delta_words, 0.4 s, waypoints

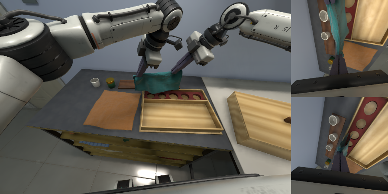R 148 277 433, -45 86 24, 16 34 -93, 2. L -30 277 404, -34 90 27, 16 34 -93, 2. Base. Camera 472, 0 74 67, 100 0 0

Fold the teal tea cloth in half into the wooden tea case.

R right 0 tipaway 0 open 1 L right 1 tipaway 0 open 1 B500500400
